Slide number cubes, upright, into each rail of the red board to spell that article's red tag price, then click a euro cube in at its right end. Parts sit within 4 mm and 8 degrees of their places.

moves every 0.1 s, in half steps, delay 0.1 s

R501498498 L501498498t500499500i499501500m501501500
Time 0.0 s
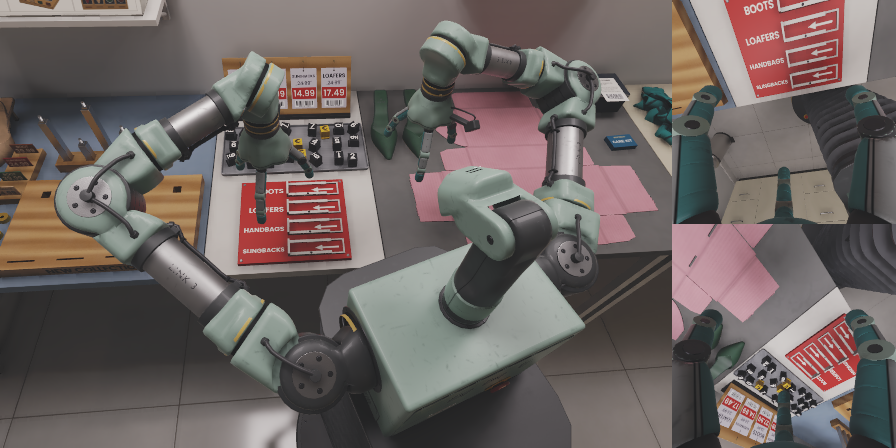C557 R553667412500600500408500461142t500418647i571541647m429541647e619630416 L474665382500600500592500540142t500582647i571459647m429459647e425620334

L494500491500492500500t500491500i492505500m508505500
L482502479500478500500t500488500i490506500m510506500
L461506461500456500500t500489500i490505500m510506500
L441510441500432500500t500492500i491505500m509505500
L420514420500408500500t500494500i490505500m510505500
L404518405500390500500t500495500i490506500m510505500
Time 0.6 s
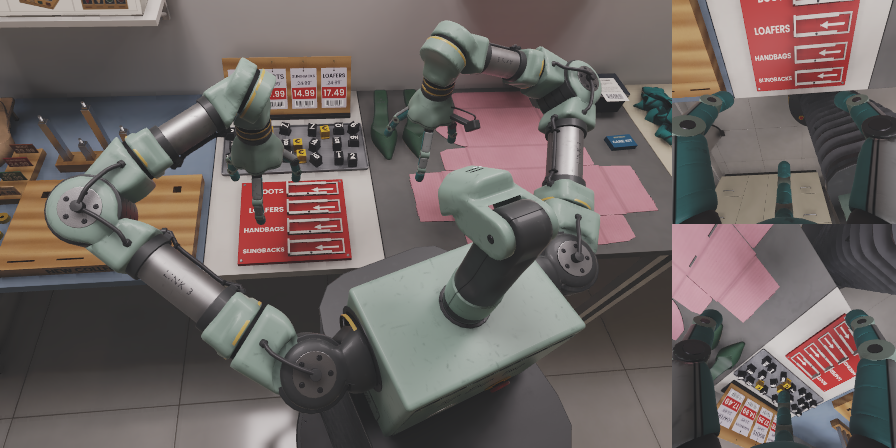C557 R553667412500600500408500461142t500418647i571541647m429541647e619630416 L470666378500600500583500555121t500569647i559466647m441466647e421622329

L395520397500378500500t500495500i491506500m510505500
L391522392500374500500t500493500i490506500m510506500
L391522392500372500500t500492500i490506500m510506500
L392520390499370502500t500492500i490506500m510506500
L398520396499378502500t500492500i490506500m510506500
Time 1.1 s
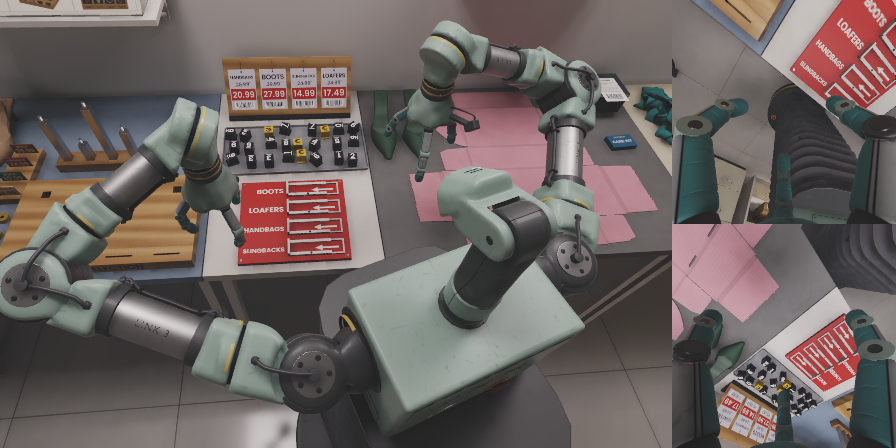C557 R553667412500600500408500460142t500418647i571541647m429541647e619630416 L450670359500600500521499598092t500559647i545474647m456474647e410631305

L407518407499388502500t500492500i490506500m510506500
L424514425500410500500t500491500i489506500m510506500
L446510444500434500500t500489500i489506500m511506500
L468504465499460502500t500488500i489506500m511506500
L486502481499478502500t500488500i495503500m505503500
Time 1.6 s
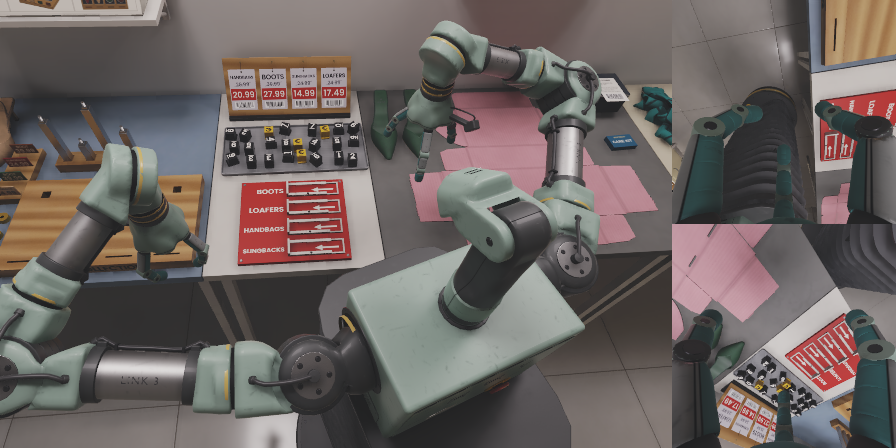C557 R552667412500600500408500461142t500418647i571541647m429541647e619630416 L433673342500600501453500588061t500546647i530483647m470482647e407638281

Lt500487500i496502500m504503500
hold
Lt500490497i485508494m514509494
Lt500496500i499501500m501501500
Lt500490497i489506495m511506495
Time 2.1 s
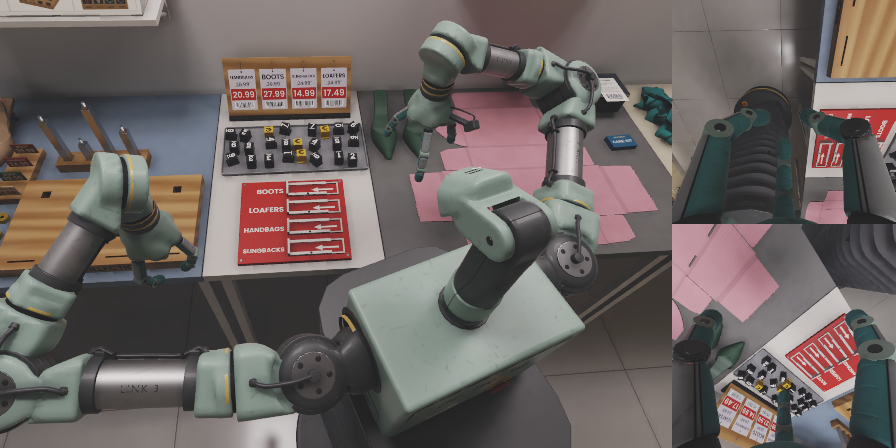C557 R552667412500600500408500461142t500418647i571541647m429541647e619630416 L430674340500600500444500583036t500529647i521488646m479488646e407639278

L503496499t500500501i506497502m494496502
hold
L506492499
hold
hold
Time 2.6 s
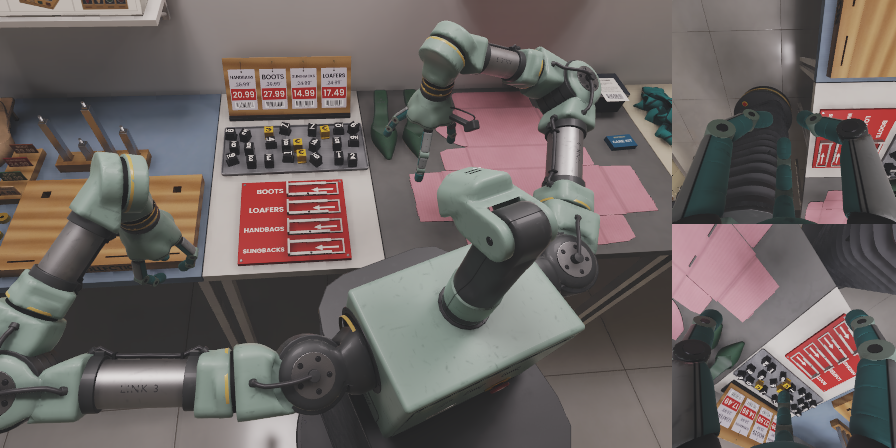C557 R552667412500600500408500460142t500418647i571541647m429541647e619630416 L430674340500600500444500583034t500526646i521488646m479488646e407639278

hold
hold
B500501499
B499502495
B498505488
B496508479
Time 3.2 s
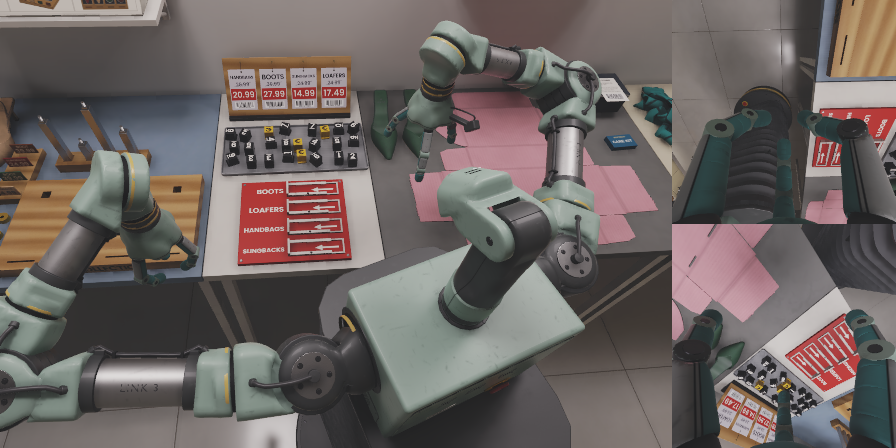C557 R553667412500600500408500461142t500418647i571541647m429541647e619630415 L431673340500600500445500583036t500526646i522487646m478487646e406639279

B495512472
B494515465
B493518458
B492521451
B491523445
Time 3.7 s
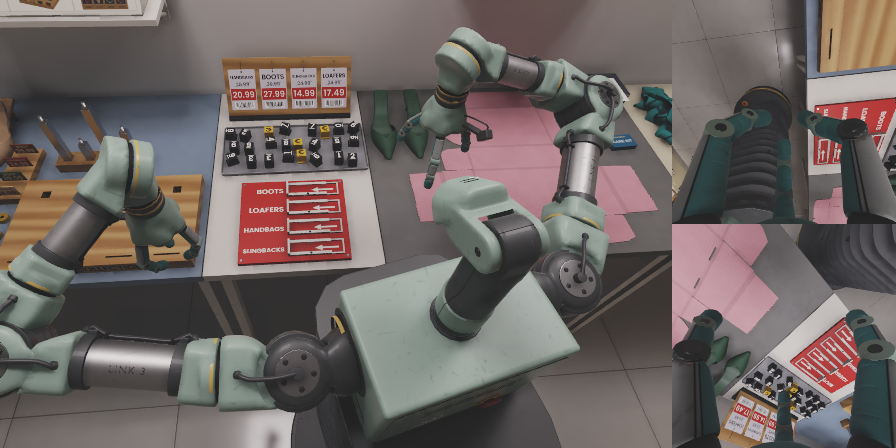C557 R560667407500600500405500470142t500418647i571541647m429541647e626630403 L431673348500600500453500589036t500526646i522487646m478487646e400639289

B491526439
B490528433
B489531428
B488532424
B487534420
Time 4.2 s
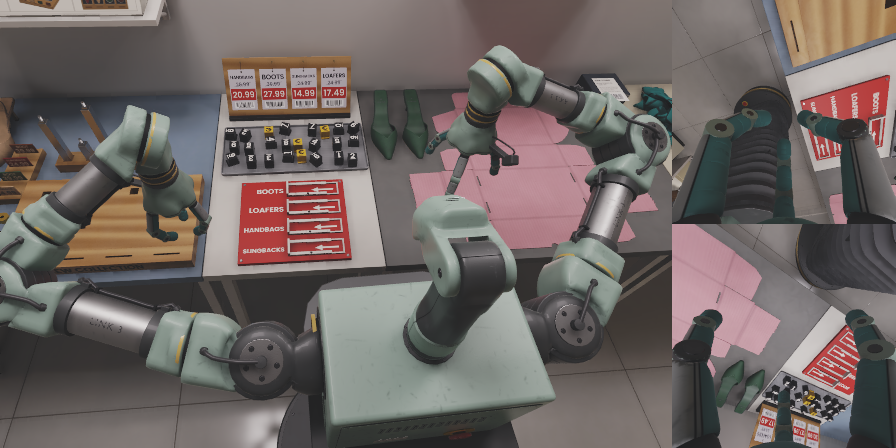C557 R572667393500600500400500491142t500418647i571541647m429541647e636630376 L434673363500600500473500596036t500526646i522487646m478487646e391639312

B487536416
B487538413
B487539411
R498498499 B487539409
B487539407
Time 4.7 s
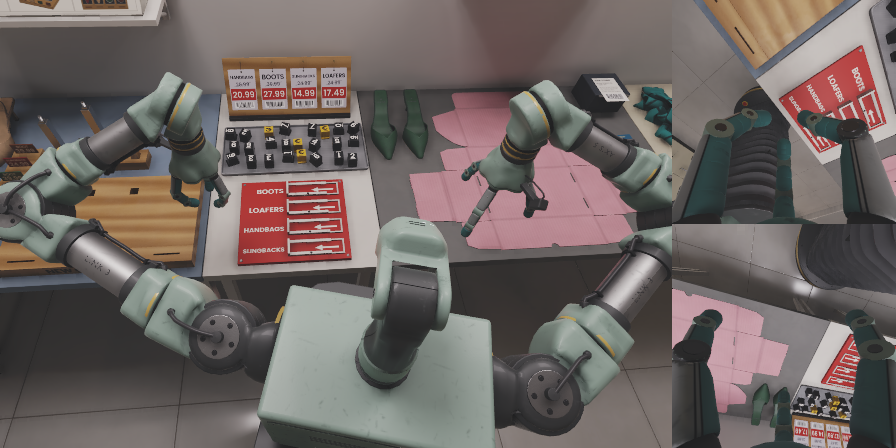C557 R583667371500600500402500520142t500418647i571541647m429541647e640630336 L442673382500600500502500600036t500526646i522487646m478487646e387639346

B487540407
B486540407
B486539408
B486538409
B487538411
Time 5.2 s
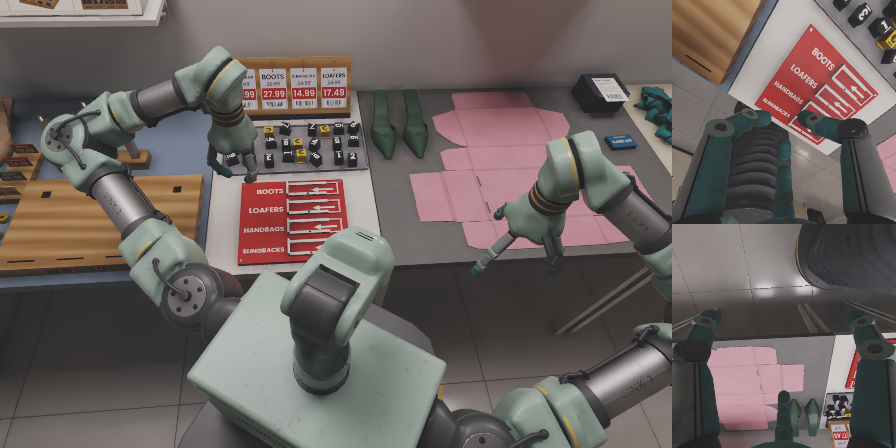C557 R588667345500600500414500550142t500418647i571541647m429541647e631630294 L457673400500600500534500594036t500526646i522487646m478487646e394639382

B487538413
B488536416
B488534420
B489532425
B489530429
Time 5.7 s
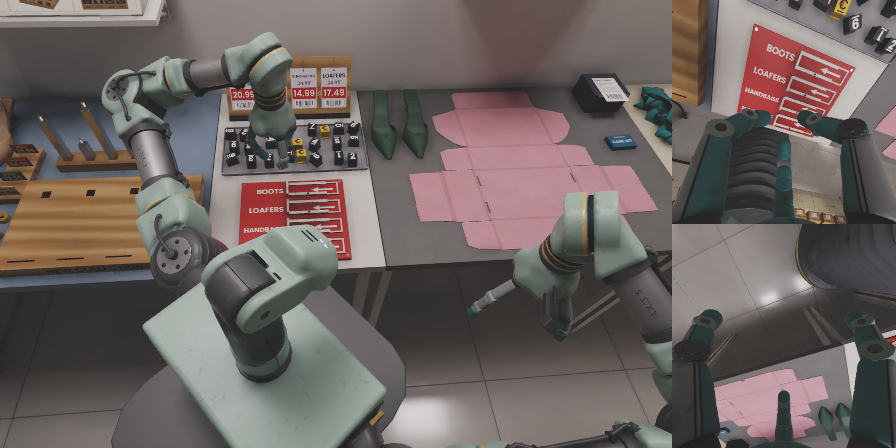C557 R584667320500600500432500573142t500418647i571541647m429541647e610630259 L476674411500600500560500580036t500526646i522487646m478487646e410639413

B490528434
B490525440
B491523446
B492520453
B493518459
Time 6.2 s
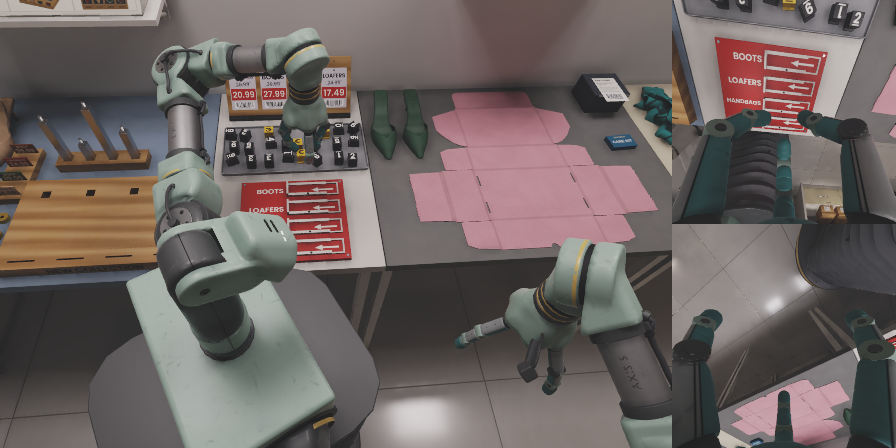C557 R578667304500600500448500586142t500418647i571541647m429541647e589630237 L490674415500600500575500566036t500526646i522487646m478487646e428639432

B494514467
B496511473
B497508481
B498505488
hold
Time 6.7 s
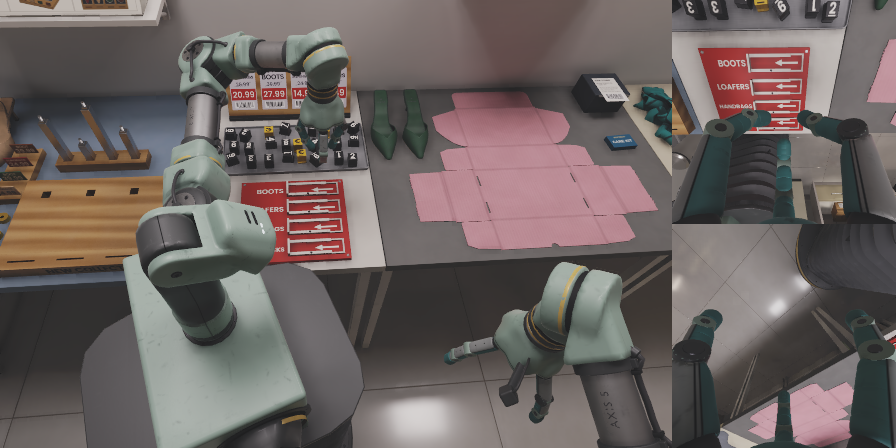C557 R572667295500600500460500592142t500418647i571541647m429541647e577630228 L499673416500600500583500556036t500526646i522487646m478487646e438639440

hold
hold
hold
hold
L501508510500496500500
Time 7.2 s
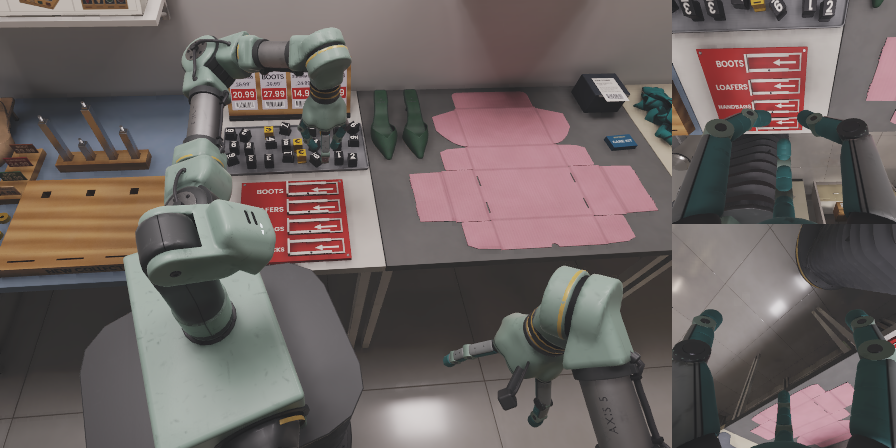C557 R572667294500600500461500592142t500418647i571541647m429541647e576630228 L500673416500600500583500555036t500526646i522487646m478487646e439639440

L505522522500490500500
L511544545500482500500
L518564564500476500500
L523582583500468500500
L524596596500464500500
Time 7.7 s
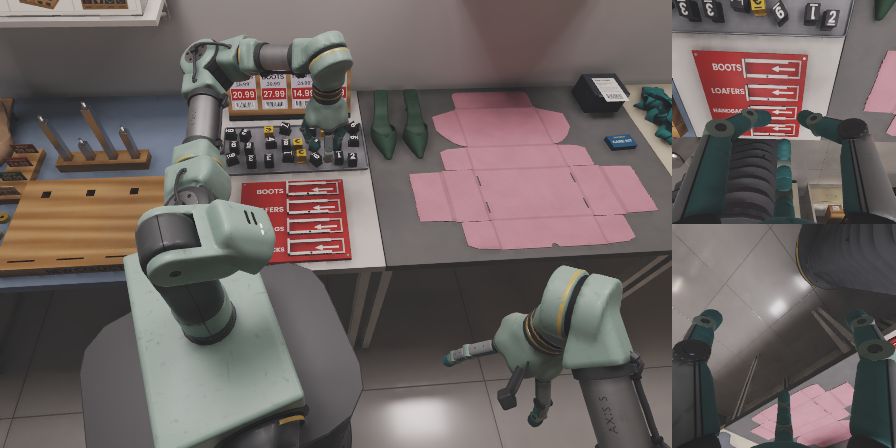C557 R572667294500600500461500592142t500418647i571541647m429541647e576630228 L502679421500600500579500561036t500526646i522487646m478487646e437642440

L526602604500460500500
L526606607503460499500
L529604607503460499500
L528604604503460499500
L526596597501464498500
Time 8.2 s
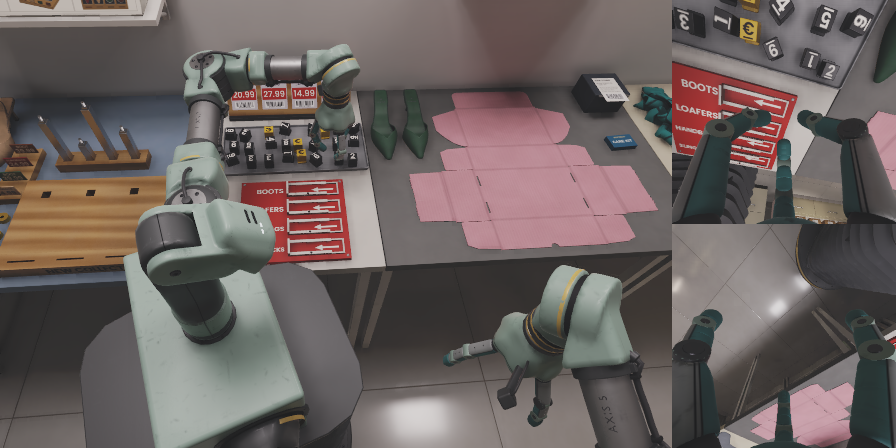C557 R572667294500600500461500592142t500418647i571541647m429541647e576630228 L507698441499600499561501579036t500526646i522487646m478487646e437648441

L521584585501468498500
L516564565501476498500
L511542545503482499500
L506522523
L502508511
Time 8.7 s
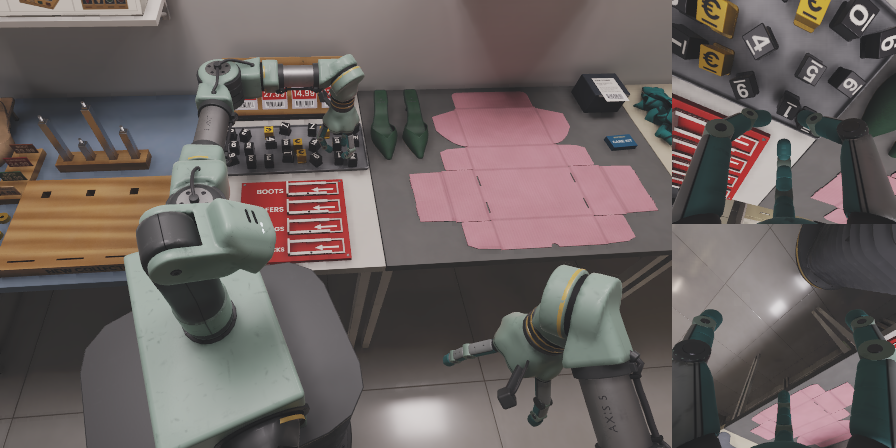C557 R572667294500600500461500592142t500418647i571541647m429541647e576630228 L511714457500600499544501590036t500526646i522487646m478487646e442653441

hold
hold
hold
L499514497
L499528497498498499500
L498538496
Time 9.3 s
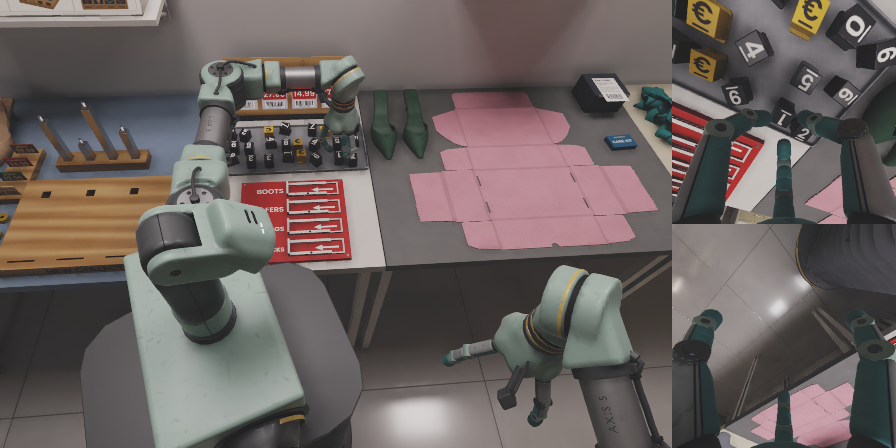C557 R572667294500600500461500592142t500418647i571541647m429541647e576630228 L511716459500600500542500591036t500526646i522487646m478487646e443654441

L497534498
hold
L499510497
hold
L499498497
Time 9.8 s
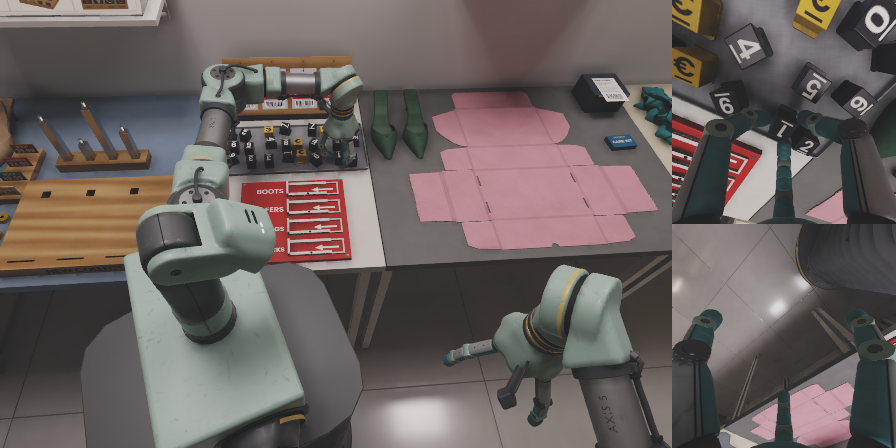C557 R572667294500600500461500592142t500418647i571541647m429541647e576630228 L511722459500600499541501591036t500526646i522487646m478487646e443656441

hold
hold
Lt500495500i496502500m504502500
hold
Lt500495500
Li496502500m501501500
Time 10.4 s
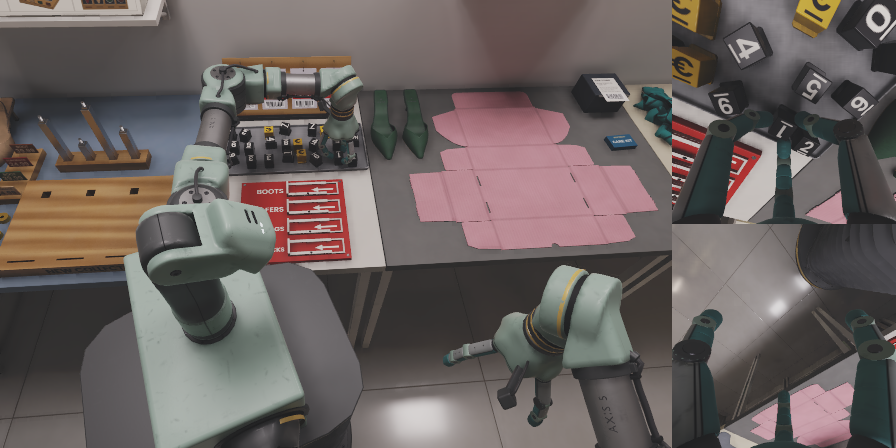C557 R572667294500600500461500592142t500418647i571541647m429541647e576630228 L511722459500600499541501591030t500522647i519489646m480488646e443656441

Li499501499m501501499
Lt500495498i495503498m506504498
Lm506504497
Lt500495498i495503498m507504498
L499482497i495503498m506504498
L499458497
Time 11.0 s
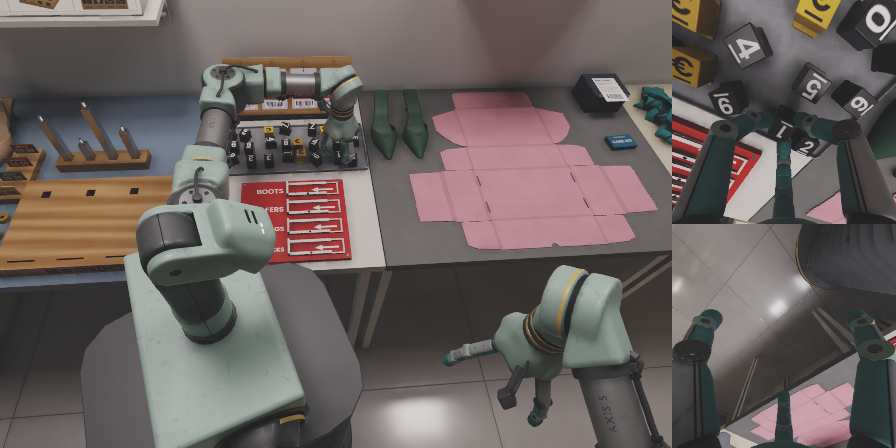C557 R572667294500600500461500592142t500418647i571541647m429541647e576630228 L511722459500600499541501591027t500521647i518490646m481488646e443656441

L499440490500508500500
L500436478500524500500
L498448458502548501500
L496462436502576501500
L496476414500602500500
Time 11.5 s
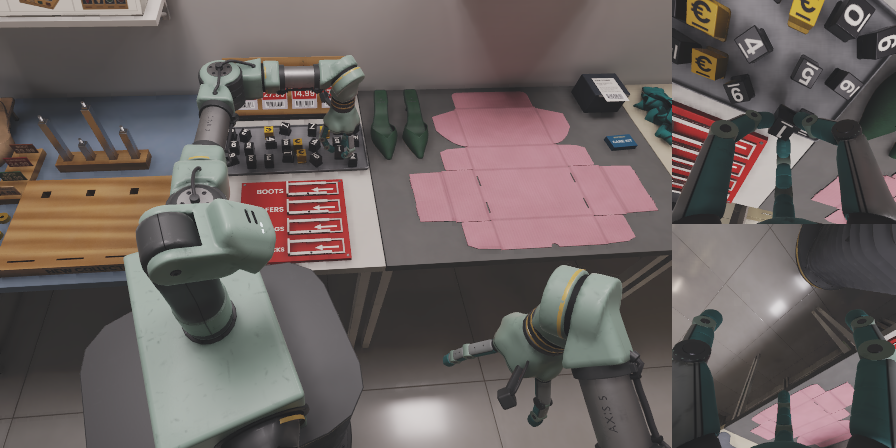C557 R572667294500600500461500592142t500418647i571541647m429541647e576630228 L511714457500600499550500587027t500521647i518490646m481488647e442653441

L496488395499622502500
Re501500503 L495494385499636502500e503488499
L497498379499644502500t500495498i494503498m506505497
L497498379497646501500t500494498i493503497m507505497
L498498377497646501500t500493497i492504497m508506496
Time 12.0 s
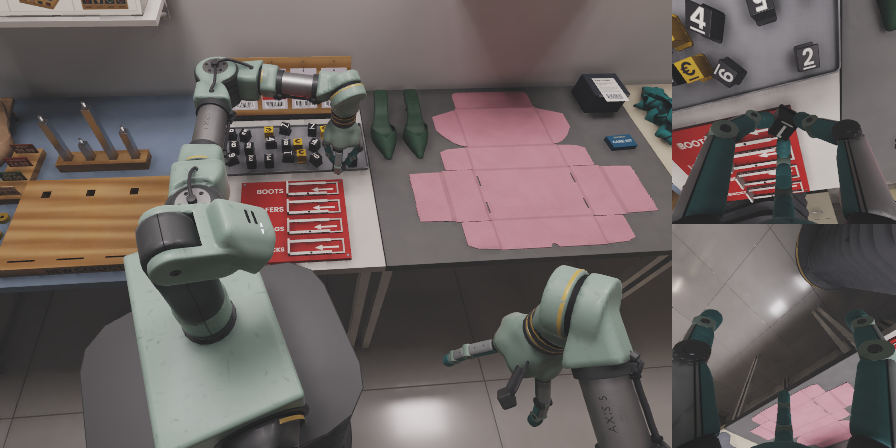C557 R572667294500600500461500592142t500418647i571541647m429541647e576630228 L511712438499600500596501527027t500521647i518490646m481488646e441651441

L495500378497646501500
L495500378497646501500
L495500378497648501500
L495498378497646501500
L496498376496648502500e574484495
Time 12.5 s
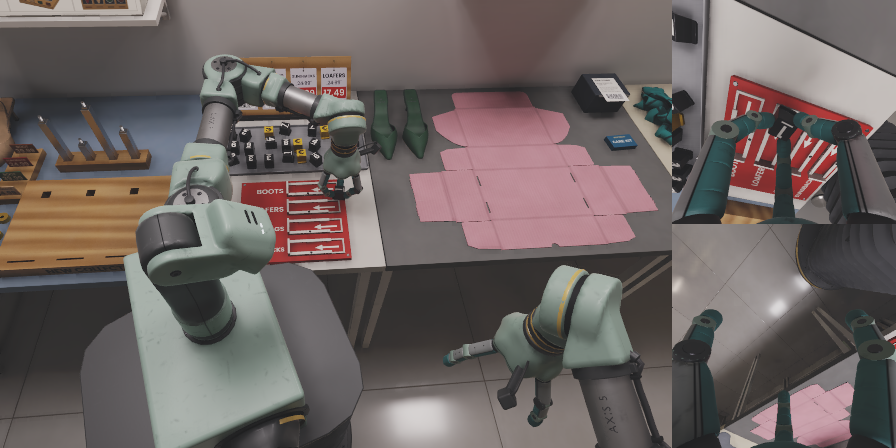C557 R572667294500600500461500592142t500418647i571541647m429541647e576630228 L511712415499600500577501436027t500521646i517490646m481489646e446650441

L495500378496646502500e581478493
L496500384496640502500e587480490
L496500395497626501500
L496498414497604501500
L496498436497578501500
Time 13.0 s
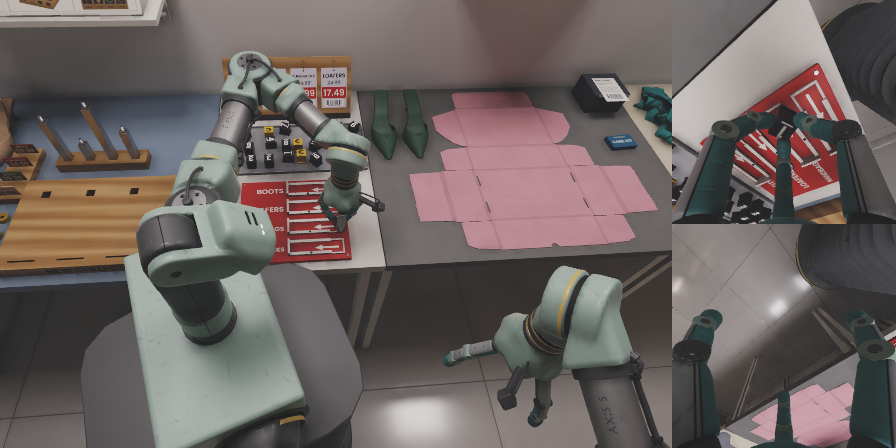C557 R572667294500600500461500592142t500418647i571541647m429541647e576630228 L510713393497600500493500400026t500521646i517490646m481489646e461647440

L497498457497550501500t500495498i494503498m507505497
Lt500496498i496502498m505504497
hold
hold
Lt500496499
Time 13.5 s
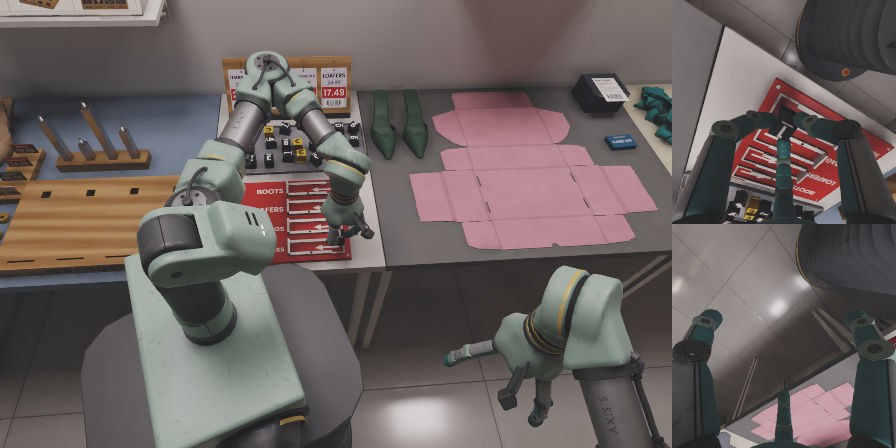C557 R572667294500600500461500592142t500418647i571541647m429541647e576630228 L510712384497600500458499409027t500521646i518490646m481489646e468646439

hold
L498498499500500500500
L497506498
L494520498502498497500
L494534498
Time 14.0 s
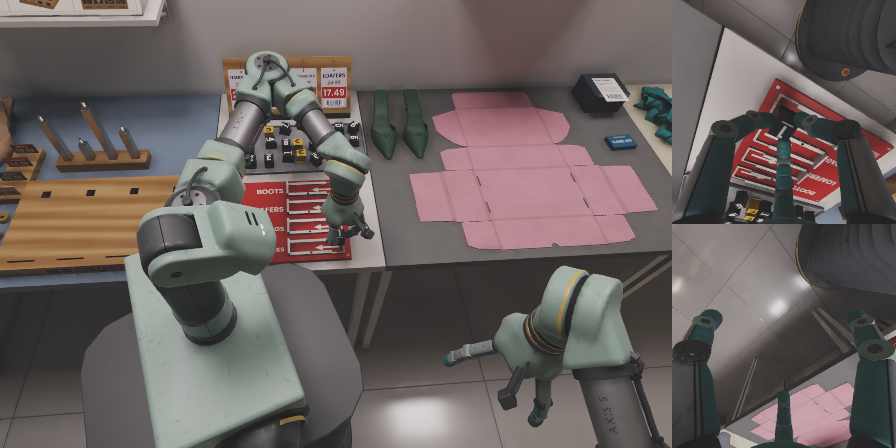C557 R572667294500600500461500592142t500418647i571541647m429541647e576630228 L510713384497600500458499409027t500521647i518490646m481489646e468646439

L494538498500496496500
L496532500
L494520498501498498500
L496512500
L497512498
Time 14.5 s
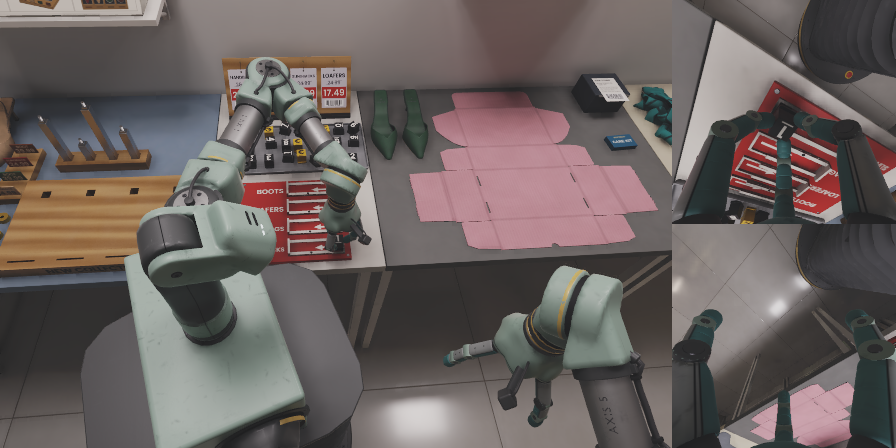C557 R572667294500600500461500592142t500418647i571541647m429541647e576630228 L509719384499600500459500409027t500521647i518490646m481489646e467650439

L498510499
hold
L498502499
hold
Lt500494498i495502499m507505498
Li494502498
Lt500493497i493503498m508506497
Lt500497499i497502499m504503499
Lt500501500i501500500m500500499
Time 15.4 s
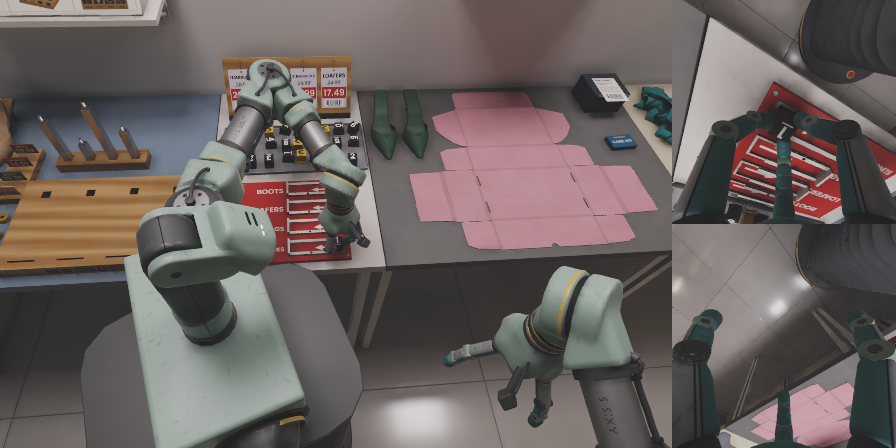C557 R572667294500600500461500592142t500418647i571541647m429541647e576630228 L509721384499600501459501409026t500521646i517490646m481489646e468651439

Lt500502500i502499500m499499500
Lt500503500i503498500m497499500
hold
Lt500502500m498499500
Lt500502500i502499500m500500499
Lm501500500
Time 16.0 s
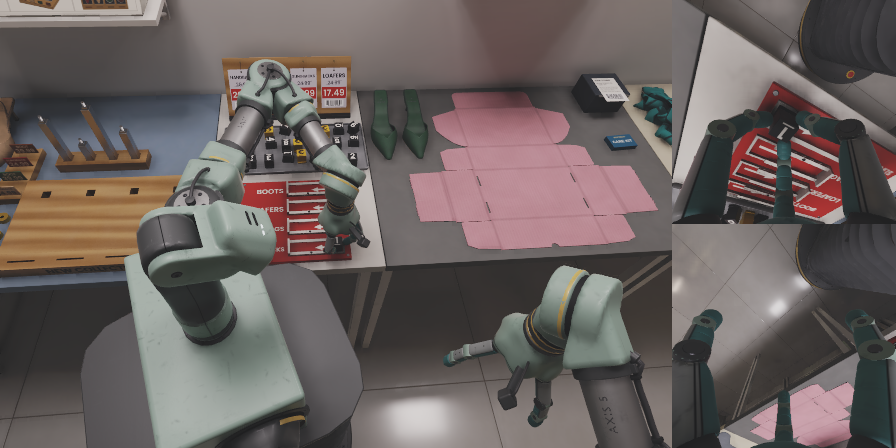C557 R572667294500600500461500592142t500418647i571541647m429541647e576630228 L509721384499600501459500409034t500525647i521488646m478487646e468651439

L501498498498502506500m500500501
L504498500497504519500m500500501
L498498499495504526500i501499500
L485498497497502524500
L460498496498502518500
L438498493500500512500
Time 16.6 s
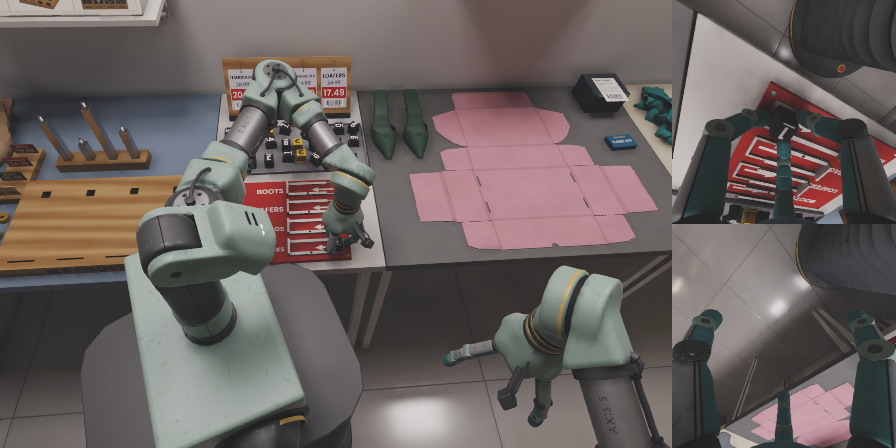C557 R572667294500600500461500592142t500418647i571541647m429541647e576630228 L509721384489599499458494409036t500526647i522487646m478487647e471650438

L426498493499500509500
L428498494499500509500
L442498494
L464498496
hold
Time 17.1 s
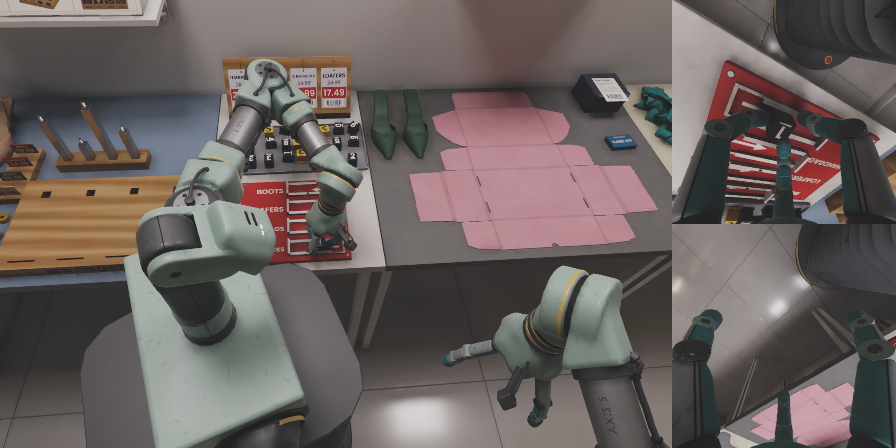C557 R572667294500600500461500592142t500418647i571541647m429541647e576630228 L497721383482598498458491410036t500526647i522487646m478487647e466651439

hold
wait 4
L498498499
L497500501
hold
hold
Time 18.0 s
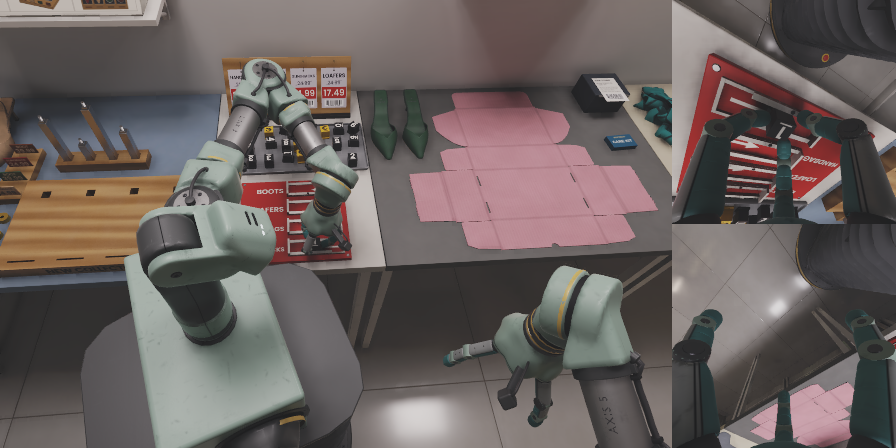C557 R572667294500600500461500592142t500418647i571541647m429541647e576630228 L495721383481598498458490410036t500526647i522487646m478487647e465651439

L498498499
hold
hold
L503488499
L506476499
L507460500
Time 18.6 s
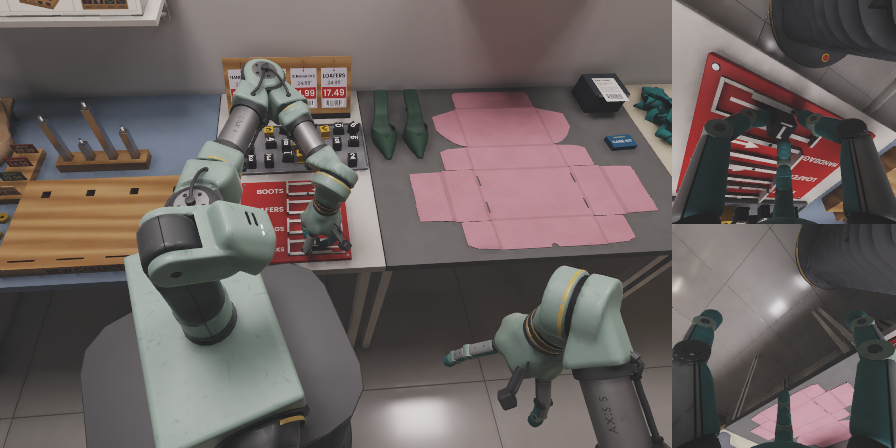C557 R572667294500600500461500592142t500418647i571541647m429541647e576630228 L495721383481598498458490410036t500526647i522487646m478487647e464651440

L504452500
L496460517500496500500
L488476537501492498500
L472490570502486497500
L459498597504482493500
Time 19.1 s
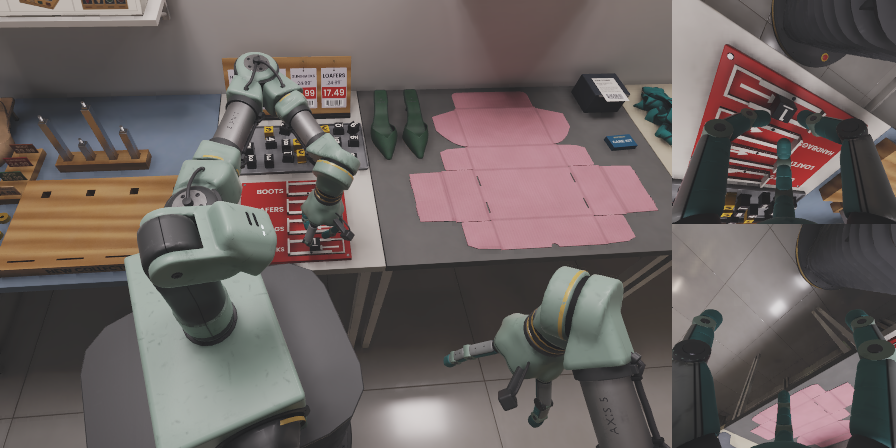C557 R572667294500600500461500592142t500418647i571541647m429541647e576630228 L495714386482598498460491409036t500526647i522487646m478487647e462647440

L446500625505476492500
L439500644505472492500
L434500655505470492500
L432500661505468492500
L432500661508468491500
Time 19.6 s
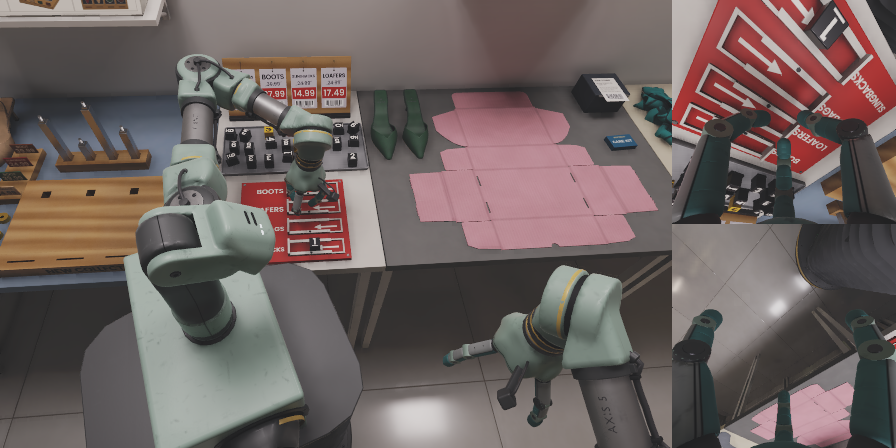C557 R572667294500600500461500592142t500418647i571541647m429541647e576630228 L485715411487599498475495403036t500526647i522487646m478487647e431650440

L434500662508468491500
L434500662505468492500
L434500662505468492500
L433500664504468491500e448514474
L433500659505470492500e464512482
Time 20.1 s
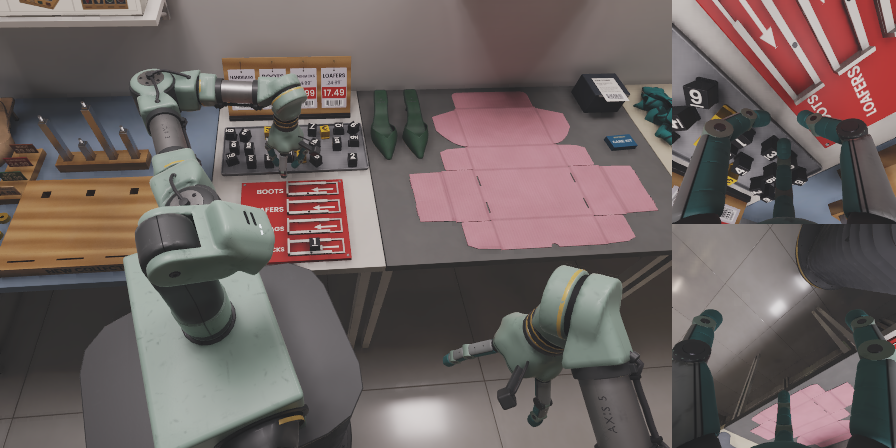C557 R572667294500600500461500592142t500418647i571541647m429541647e576630228 L473715443494600498497498400036t500526647i522487646m478487647e408654433

L439498646504472491500e480508490
L447498627504476493500e495502497
L459498597503480495500e504504500
L470498569502486497500e507500504
L484496540
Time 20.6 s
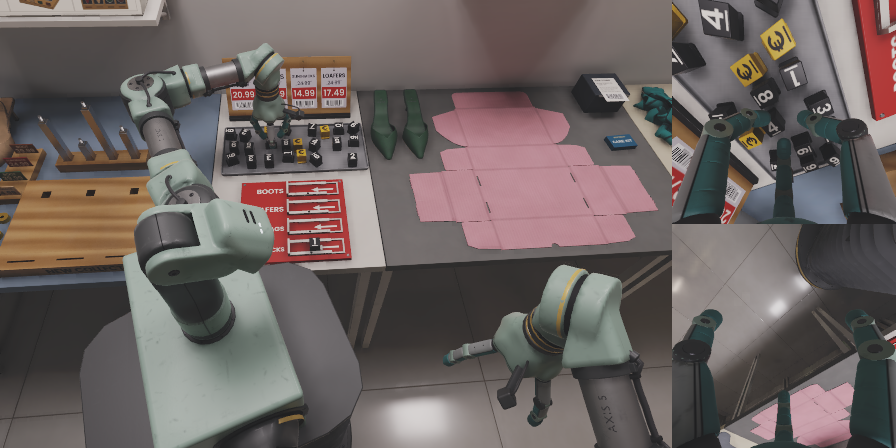C557 R572667294500600500461500592142t500418647i571541647m429541647e576630228 L462716468499600499514499401036t500526647i522487646m478487647e403656430

L491496518
L497496505503498499500
hold
hold
hold
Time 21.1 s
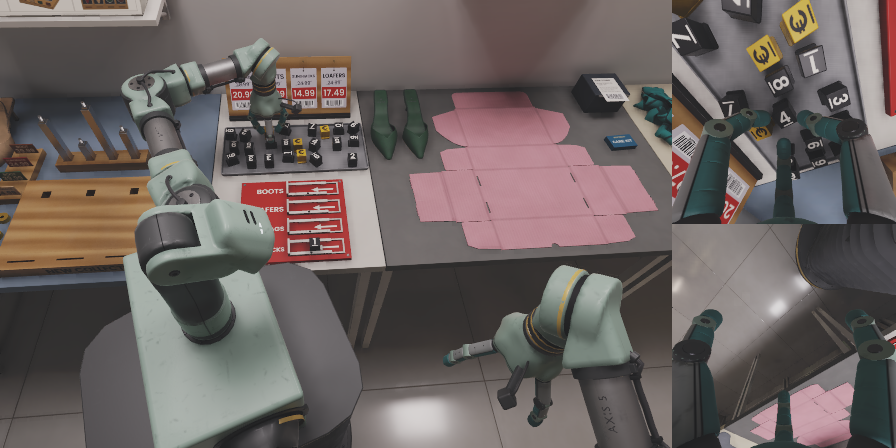C557 R572667294500600500461500592142t500418647i571541647m429541647e576630228 L461716472500600500516500401036t500526647i522487646m478487647e404656430

hold
hold
hold
L500496496
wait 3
L497512498
L497528498
L496536500
